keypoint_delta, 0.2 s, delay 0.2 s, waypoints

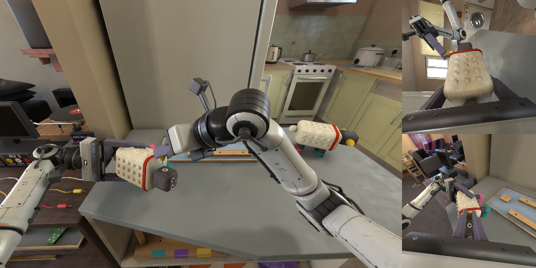R -102 261 321, -67 62 41, 68 29 67, 14. L -193 349 379, 98 18 10, -14 95 -28, 102. Base. Camera 453, 0 54 84, 100 0 0

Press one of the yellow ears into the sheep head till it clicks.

R507517497509503510489495491 L500499500502490501498510498 B500500500
